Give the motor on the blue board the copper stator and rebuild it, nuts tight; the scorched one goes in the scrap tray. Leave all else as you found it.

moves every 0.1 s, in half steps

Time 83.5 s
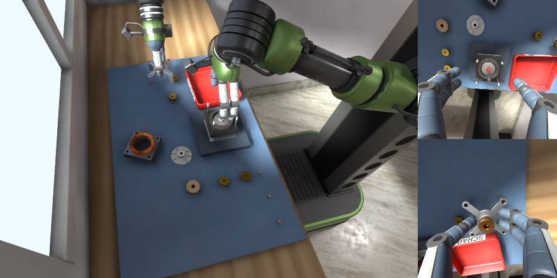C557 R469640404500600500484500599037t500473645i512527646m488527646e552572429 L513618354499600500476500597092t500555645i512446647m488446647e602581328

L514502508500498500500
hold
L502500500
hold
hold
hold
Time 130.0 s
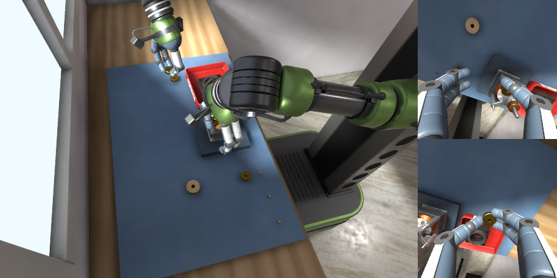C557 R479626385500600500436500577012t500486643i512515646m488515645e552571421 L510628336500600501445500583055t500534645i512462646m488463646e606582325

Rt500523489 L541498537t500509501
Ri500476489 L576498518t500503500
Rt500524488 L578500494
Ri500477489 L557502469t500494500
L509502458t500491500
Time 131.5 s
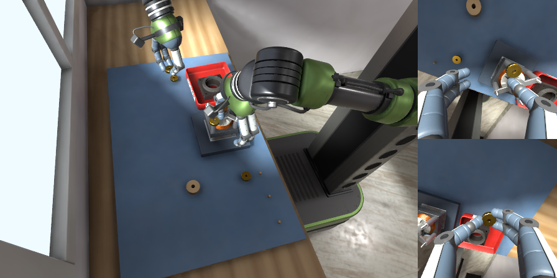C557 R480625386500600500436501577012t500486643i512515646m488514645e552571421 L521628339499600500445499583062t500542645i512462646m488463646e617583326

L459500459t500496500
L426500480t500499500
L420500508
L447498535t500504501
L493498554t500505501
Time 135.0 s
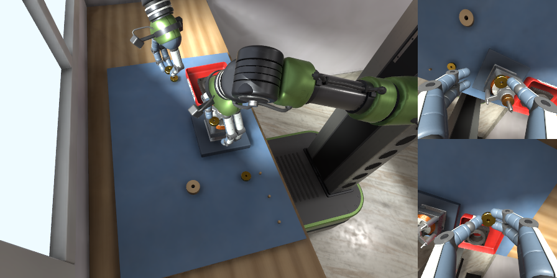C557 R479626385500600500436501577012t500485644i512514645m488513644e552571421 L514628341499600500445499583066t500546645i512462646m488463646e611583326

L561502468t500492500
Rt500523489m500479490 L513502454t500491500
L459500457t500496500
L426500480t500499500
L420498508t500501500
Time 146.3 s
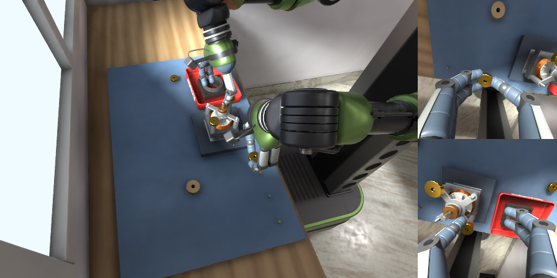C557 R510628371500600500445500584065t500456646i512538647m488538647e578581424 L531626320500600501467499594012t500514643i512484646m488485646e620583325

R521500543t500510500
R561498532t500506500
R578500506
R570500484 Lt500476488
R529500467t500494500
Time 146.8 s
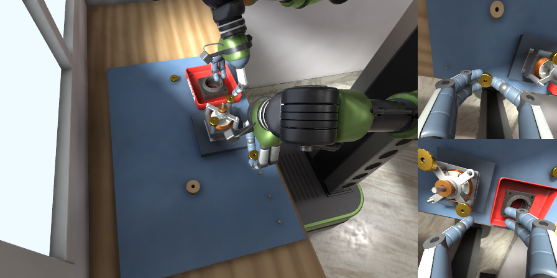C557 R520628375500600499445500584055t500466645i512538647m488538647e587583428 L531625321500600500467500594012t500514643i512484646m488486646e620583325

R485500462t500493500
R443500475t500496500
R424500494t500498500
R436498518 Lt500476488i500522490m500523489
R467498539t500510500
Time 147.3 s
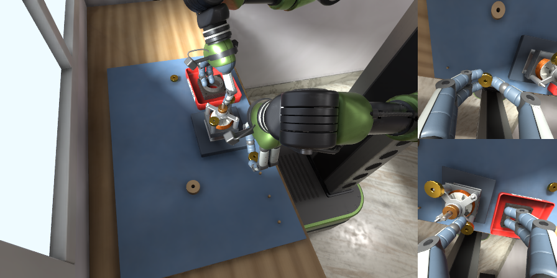C557 R510628371500600500445500584065t500456645i512538647m488538647e578581424 L531626320500600501467499594012t500514643i512484646m488486646e620583325

R521500543t500510500
R561498532 Lt500477489
R578500506t500501500
R570500484t500496500
R531500465t500492501
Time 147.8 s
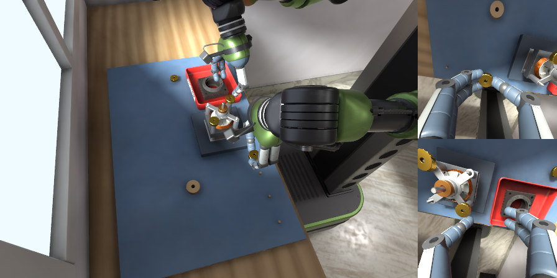C557 R520628375500600499445500584056t500465645i512538647m488538647e587583428 L531625321500600500467500594012t500514643i512485646m488486646e620583325

R485500462t500492501
R443500477t500497500
R424500496
R435498522t500505500 Lt500478489i500521490m500522489
R467498541t500511500
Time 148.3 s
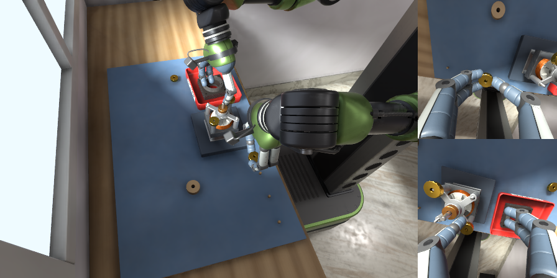C557 R510628371500600500445500584065t500456646i512538647m488538647e578581424 L531626320500600501467499594012t500514643i512485646m488486645e620583325

R521500545t500511500
R563500532t500505500 Lt500477489
R578498504t500500499
R571500480t500496500
R529500463t500493501
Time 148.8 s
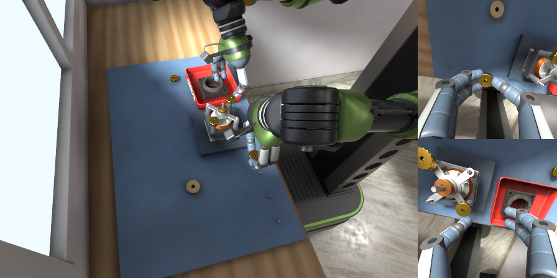C557 R520628375500600499445500584058t500463645i512538647m488538647e587583428 L531626321500600500467500594012t500514643i512485646m488486645e620583325

R483500460
R441500474t500499500
R420500496
R431498522
R463498545t500510500
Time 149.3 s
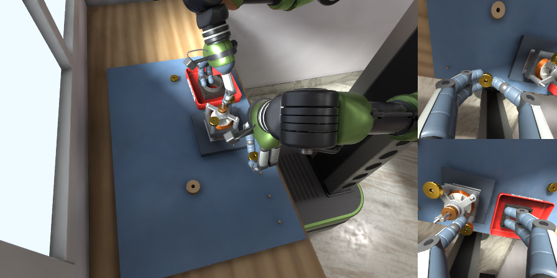C557 R509629372500600500445500584064t500457645i512538647m488538647e578581424 L531626320500600501467499594012t500514643i512485646m488486645e620583325

R521498549t500510500
R563498538t500503500
R582498508t500499500
R575500480
R533500455
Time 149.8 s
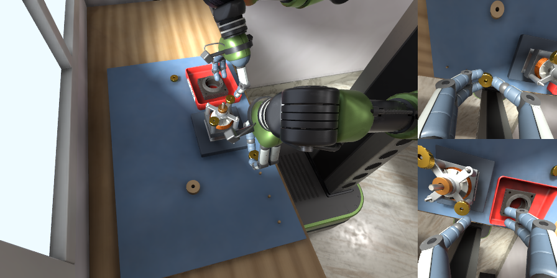C557 R521629375500600499445500584059t500461645i512538647m488538647e587583429 L531626321500600500467500594012t500514643i512485646m488486645e620583325

R491500448
R473500459
hold
hold
hold
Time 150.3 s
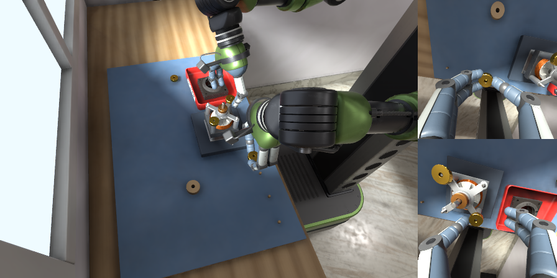C557 R518629369500600500445500584061t500460646i512538647m488538647e583582426 L531626321500600500467500594012t500514643i512485646m488486645e620583325

Rt500502500
R502498502
hold
Rt500502500
R500500504
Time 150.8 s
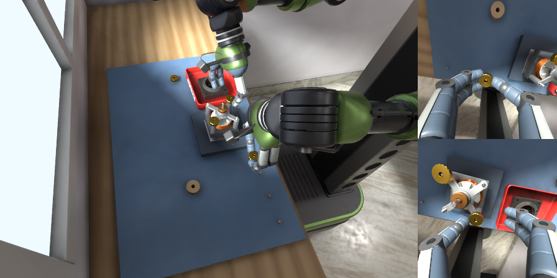C557 R518629369500600500445500584061t500460646i512538647m488538647e583582426 L531626321500600500467500594012t500514643i512485646m488486645e620583325

Rt500503500 L500500502
hold
hold
hold
R466498511 L502498500
R435498520t500504499
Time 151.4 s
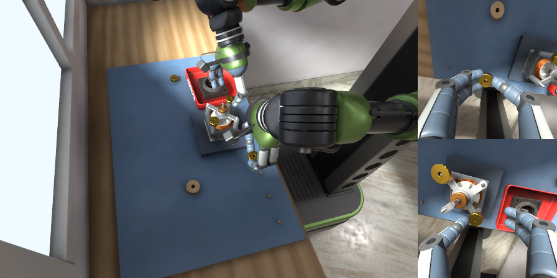C557 R517629369500600499445500584063t500458646i512538647m488538647e583582426 L531626321500600500467500594012t500514643i512485646m488486645e620583325

R433498536t500506499
R463500549t500511499
R519500550t500510499
R563498536t500501500
R582496506t500497501
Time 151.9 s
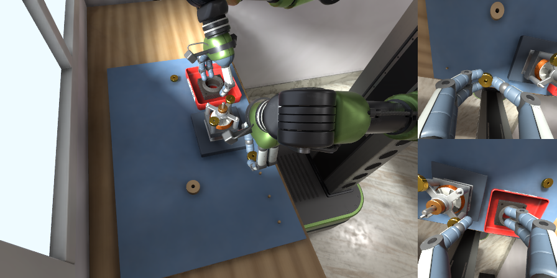C557 R512629377500600499445501584056t500465645i512538647m488538647e582582427 L531626321500600500467500594012t500514643i512485646m488486645e620583325

R575498480
R531500461 Li500522490m500523488
R481500456
R437500470
R418500492
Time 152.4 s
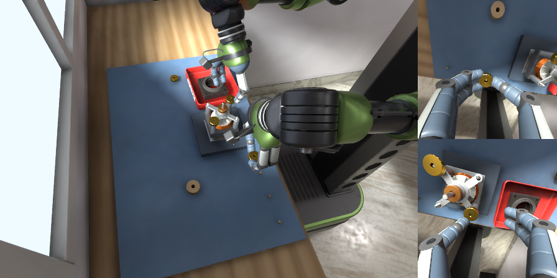C557 R518629371500600500445500583065t500456646i512538647m488538647e583582426 L531626321500600500467500594012t500515644i512485646m488486645e619583325

R429498522
R463498545t500512500
R519498551t500511499
R563498536t500503500
R582498508t500499500
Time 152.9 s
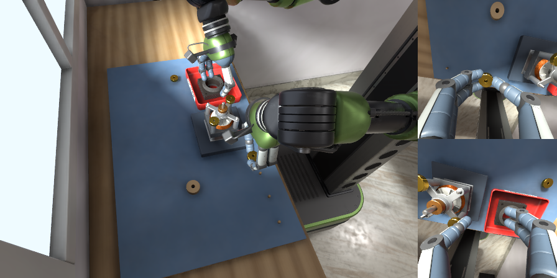C557 R512629377500600499445501584058t500463645i512538647m488538647e582582427 L531626321500600500467500594012t500515644i512485646m488486645e620583325

R575498480
R531500461t500497500
R481500456
R437500470
R418498494
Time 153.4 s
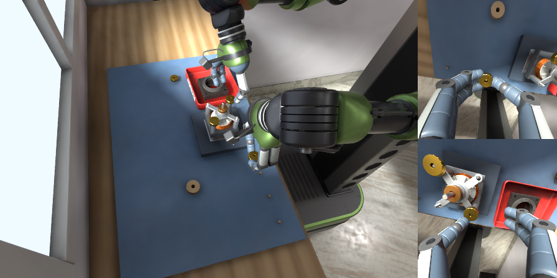C557 R518629371500600500445500583065t500456646i512538647m488538647e584582426 L531626321500600500467500594012t500515644i512485646m488486645e619583325

R429498522t500505500
R461498545t500512500
R519500549t500512500
R563498536t500504500
R582498508t500499500
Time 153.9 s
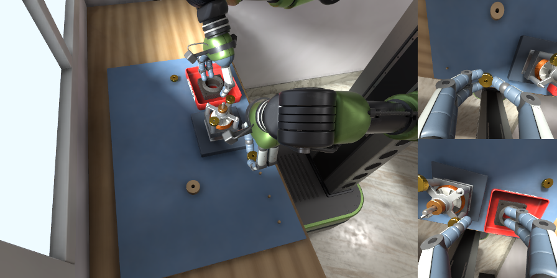C557 R512629377500600499445501584058t500463646i512538647m488538647e582582427 L531626321500600500467500594012t500515644i512485646m488486645e620583325

R574498482
R529500461
R483500456
R439500470
R418498492
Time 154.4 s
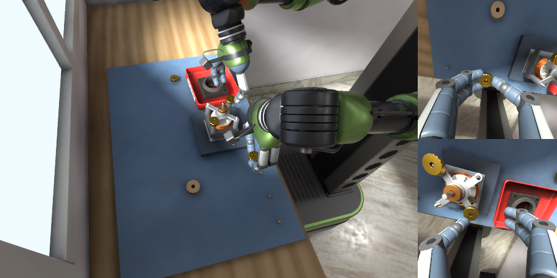C557 R518629371501600500445500583064t500457646i512538647m488538647e584582426 L531626321500600500467500594012t500515644i512485646m488486645e619583325

R425496520
R457498543t500512500
R517500548t500512500
R563498538t500505500
R584496508t500500499
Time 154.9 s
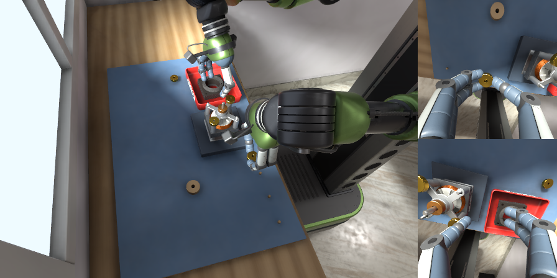C557 R512629377500600499445501584058t500463646i512538647m488538647e582582427 L530626321500600500467500594012t500515644i512485646m488486645e620583325

R574498482t500498500
R531500457t500497500
R491500446500498500500t500504500i500496500m500496500
R481502450500486500500t500512500i500488500m500488500
R493502458500472500500t500512500i500488500m500488500
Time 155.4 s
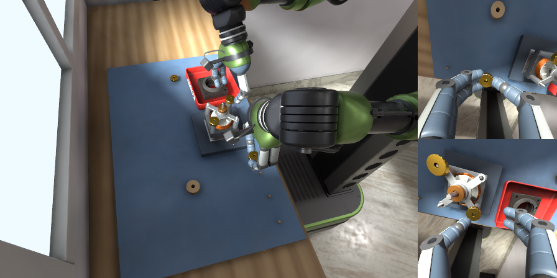C557 R519629370500600500444500583053t500464646i512534647m488534647e584582426 L531626320500600500467500594012t500515644i512485646m488486645e619583325

R509502468500462500500t500501500i500492500m500493500
R515502474500460500500t500508498i500496499m500496499
R512502482500470500500t500527490i500481494m500480494
Rt500540481i500470488m500470488
Rt500497502i500501501m500501501
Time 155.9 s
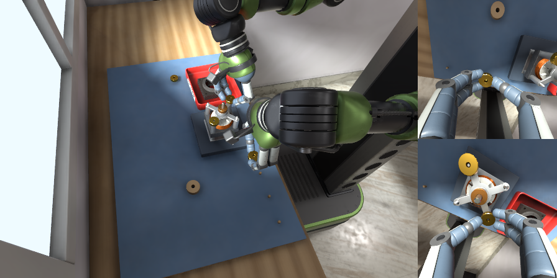C557 R521630364500600500426500567014t500485641i512517644m488514643e580582423 L531626321500600500467500594012t500515644i512485646m488486645e620583325

Rt500503501i500496500m500500501
Rt500518493i500484495m500487496
Rt500533479i500472487m500473487
Rt500531480m500476488
R500498502500508500500t500533480i500473487m500474488
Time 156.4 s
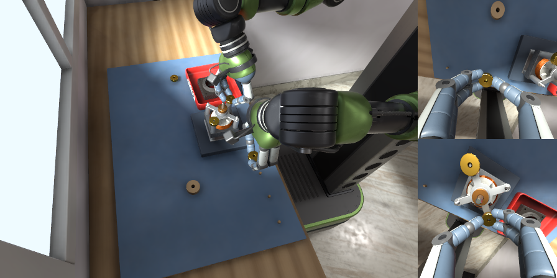C557 R521630364500600500426500567013t500485642i512515644m488514644e580582423 L531626320500600500467500594012t500515644i512485646m488486645e620583325

R500498502500542500500
R498498502500582500500i500473487
R500498502498612500500t500532480m500474487
R500498502498618500500
R500498502498588500500
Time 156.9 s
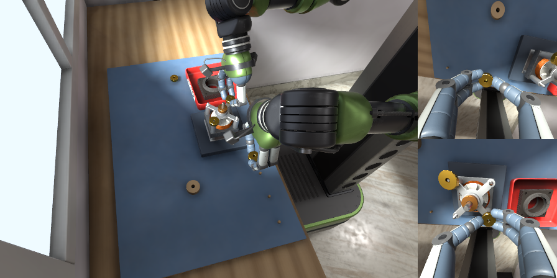C557 R520630364500600501469499595012t500485642i512515644m488514644e587583427 L531626320500600500467500594012t500515644i512485646m488486645e620583325

R500498504498550500500
hold
hold
hold
Rt500526486i500480491m500480491
Rt500509497i500493498m500493498
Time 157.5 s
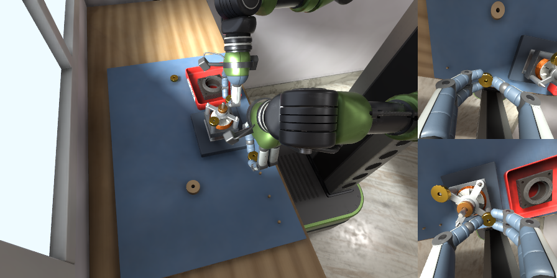C557 R520630364500600500489500599013t500485642i512515644m488514644e590583429 L531626320500600500467500594012t500515644i512485646m488486645e620583325

Rt500499500i500501500m500501500
R502498502t500498500i500502500m500502500
Ri500502500m500502500
Rt500500499
R500496502 L500498504
R498476506 L495496524500502500500
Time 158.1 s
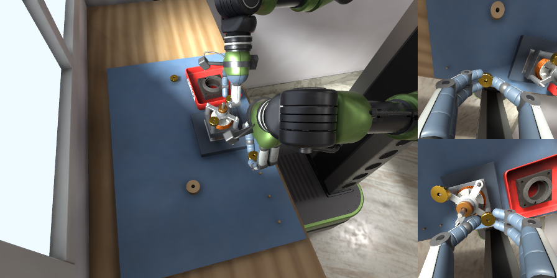C557 R520629364500600500490500599019t500481642i512518645m488517645e590583429 L531626321500600500467500594012t500515644i512485646m488486645e620583325

R490456516 L489494550498504500500
R463454539 L484492578498506500500
R438468564500498500500t500500501i500503500m500504500 L478490597500506500500
R418484582t500497502i500504501m500505501 L475490607502506500500
R412492590500496500500t500496502i500505501m500505501 L473490607502506500500
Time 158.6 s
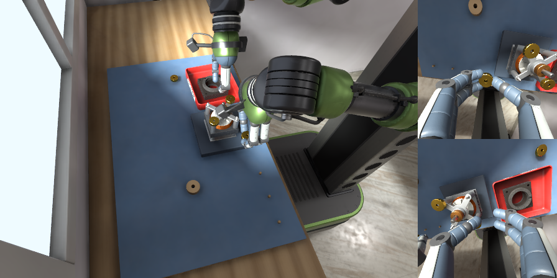C557 R512623373500600500489500599022t500480643i512519645m488520645e586583428 L527625336500600500470500595012t500515644i512485646m488486645e617583326

R410496592t500496502 L480498596500506500500
R410498594500496500500t500497502m500502501 L484504578
R412506592t500498501 L491506548
R412514590502496502500i500501501 L497502524502502502500
R416532586502496502500t500499500
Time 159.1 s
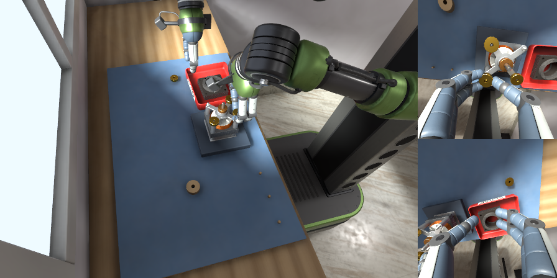C557 R492624392500600499487501599030t500476645i512523646m488523646e574581428 L524625350500600499473501596012t500515644i512485646m488486645e613583327

R424552578
R438578564 L502500498
R455596549500498500500
R473598531
R486584516502496502500
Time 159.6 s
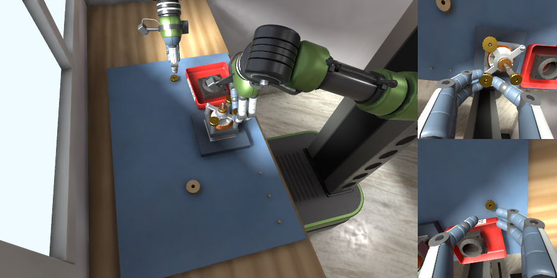C557 R480639405501600499485501599031t500475645i512523647m488523646e563577430 L523625350500600500473500596012t500515644i512485646m488486645e614583327

R496554506502498502500
hold
hold
hold
L502498500
R502500500
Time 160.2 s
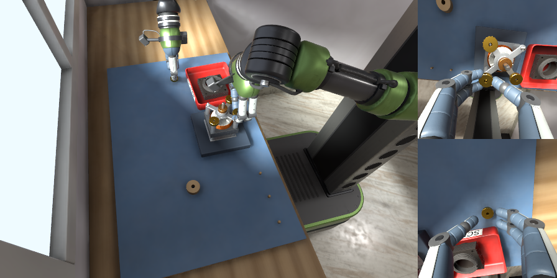C557 R479646406500600500484500599031t500475645i512523647m488523646e561577430 L524625350500600500473500596012t500515644i512485646m488486645e614583327

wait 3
L504498498
hold
hold
L502498500
hold
hold
L502502502
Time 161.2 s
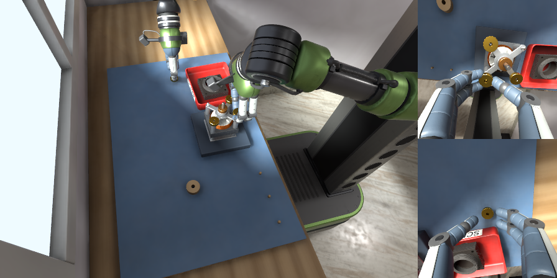C557 R479647406500600500484500599031t500475645i512523647m488523646e561577430 L524625350500600500473500596012t500515644i512485646m488486645e614583327

L502508502
L502512502
L502516502
L502516500
L502514500500506500500
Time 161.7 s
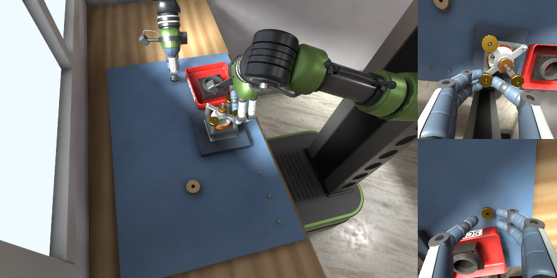C557 R479647406500600500484500599031t500475645i512523647m488523646e561577430 L524627351500600500473500596012t500515644i512485646m488486645e614583327

L502510500500538500500
L502504500500570500500
L502500500500568500500
hold
hold
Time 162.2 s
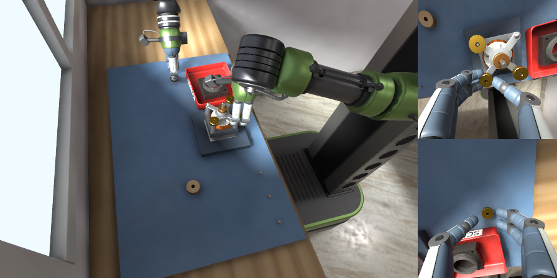C557 R479647406500600500484500599031t500475645i512523647m488523646e561577430 L524629351500600500506500600012t500515644i512485646m488487645e609582327

hold
hold
R502508498 Lt500482492i500516493m500517492
R504516496 L500496500t500494498i500506498m500506498
R504524496 L500496496t500501500i500499500m500499500
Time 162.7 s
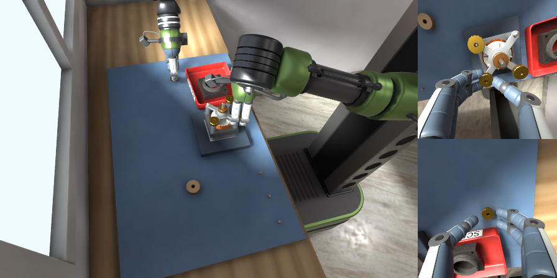C557 R479648405500600500484500599031t500475645i512523647m488523646e561577430 L524629350500600500508500600013t500516644i512485646m488486645e608582327

R502524498 L500494490t500502500i500498500m500498500
R502524500 L500494486t500502500i500497500m500497500
R500520500t500504500i500495500m500496500 L500494484t500503500i500496500m500496500
R502514500m500495500 L500496482t500511500i500487501m500487501
Rt500505500i500494500m500495500 L500496480t500520499i500481500m500480501
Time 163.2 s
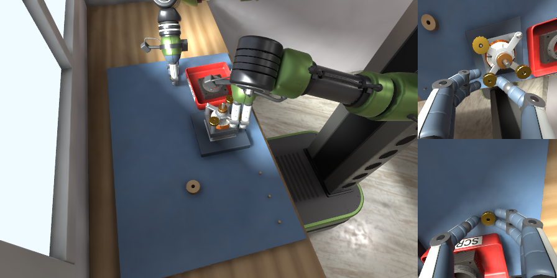C557 R479653405500600500484500599026t500478645i512520647m488520647e560576430 L524628348500600500508500600029t500525645i512479646m488480646e608582327

Rt500505500i500494500m500495500 L500496480t500521499i500483501
Rt500505500m500496500 L505496476t500511500i500490500m500489500
Rt500504499i500495498m500497499 L523498461t500501500m500495500
Rt500516493i500486494m500487495 L537500443t500496501i500498500
Rt500526486i500478490m500479490 L530502439
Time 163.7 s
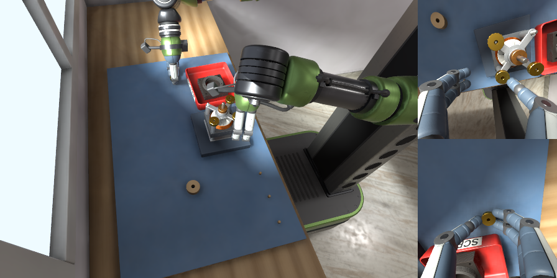C557 R479653405500600500484500599015t500484645i512516646m488515646e560576430 L526628342500600500508500600065t500545645i512463647m488463646e611583326

Rt500524487m500480491 L503502448t500493500
Rt500523488i500479491m500480491 L465500477t500492500
Rt500524487i500477490m500478490 L440500510t500497500
Rt500525486i500476489m500477489 L441500541
R500496500 L459500557t500504500
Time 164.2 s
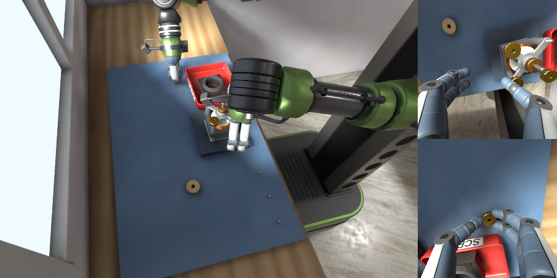C557 R479653405500600500484500599012t500486643i512516646m488515646e560576430 L521628337500600500508500600053t500532645i512462647m488463646e605582325

R502482502 L501500548t500508501
R504462502 L539498525t500509501
R504436500 L564498488
R504414498 L569500460
R504398498 L543500445t500496499
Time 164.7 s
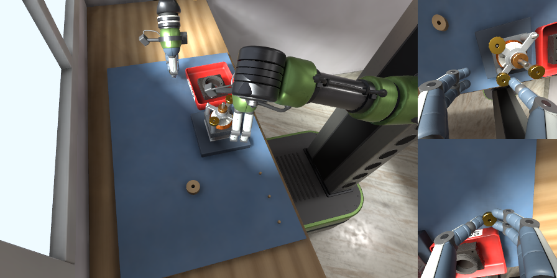C557 R479645406500600500484500599012t500486643i512516646m488515646e562577430 L526628342500600500508500600069t500548646i512462647m488463646e610583326

R502394498 L507500450t500491499
R500404498m500476488 L463500479t500491499
R498422500 L440500512t500496500
R500450500 L441500543
R502474502 L461498557t500504501
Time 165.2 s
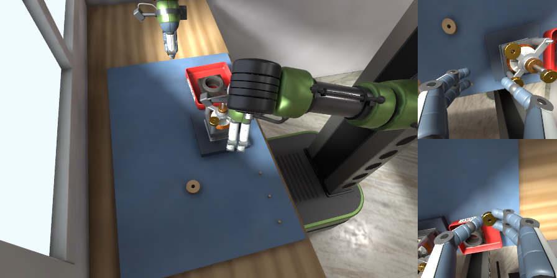C557 R479626405500600500484500599012t500486643i512516646m488515645e562577430 L520628338500600500508500600053t500533644i512462647m488463646e605582325

L503500548t500508501
L541498523t500509501
L564498486
L567500458t500501500
L541500445
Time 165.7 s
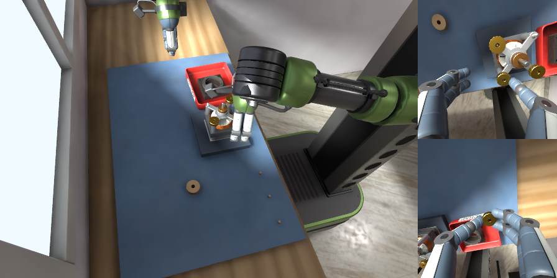C557 R479625406500600500484500599012t500486643i512516646m488515645e563577430 L526628342500600500508500600069t500548646i512462647m488463646e610583326

L505500450t500491500
L463500479t500491500
L440500512
L441500543t500499500
L461500557
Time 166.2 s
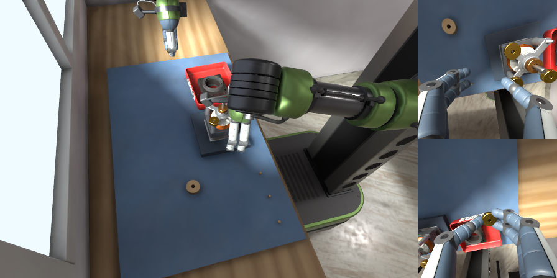C557 R479625405500600500484500599012t500486643i512516646m488515645e562577430 L520628338500600500508500600053t500532645i512462647m488463646e605582325

L503500548t500507501
L539498523t500509501
L564498486
L569500458
L543500445
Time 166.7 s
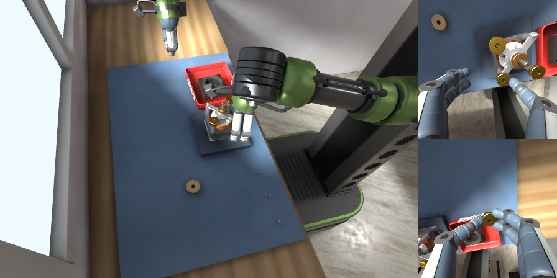C557 R479625406500600500484500599012t500486643i512516646m488515645e563577430 L526628342500600500508500600069t500548646i512462647m488463646e610583326

L505500450t500491499
L463500479t500491499
L440500512t500496500
L439500542
Rt500524487i500475488m500475487 L459500557t500504501
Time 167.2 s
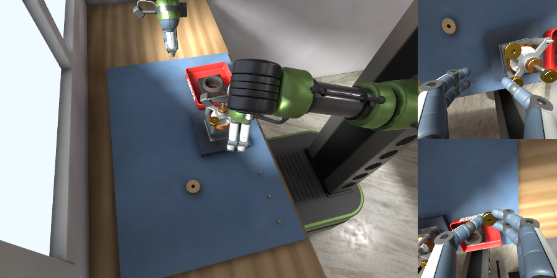C557 R479625405500600500484500599012t500486643i512516646m488515645e562577430 L521628338500600500508500600053t500533645i512462647m488463646e605582325

L501500548t500508501
L541498523t500508501
L564498486t500505500
L569500458
L543500443t500496499
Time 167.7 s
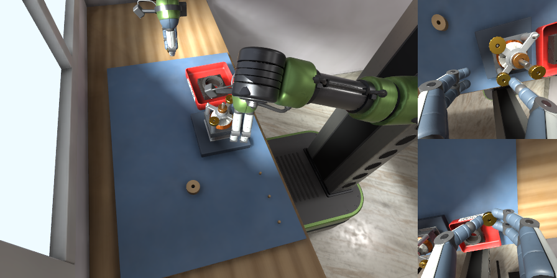C557 R479625406500600500484500599012t500486643i512516646m488514645e563577430 L525628342500600500508500600069t500548646i512462647m488463646e610583326

L505500446t500491500
L463500477t500490500
L438502512t500496500
L441500545
L460498561t500503500
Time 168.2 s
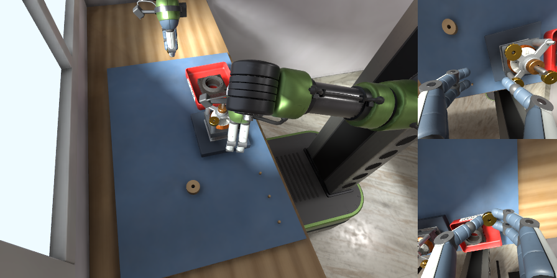C557 R479625405500600500484500599012t500486643i512516646m488514645e562577430 L520629337500600500508500600054t500534645i512462647m488463646e605582325

L503498550t500506501
L541498525t500507501
L566500484
L573502454t500502500
L548502439
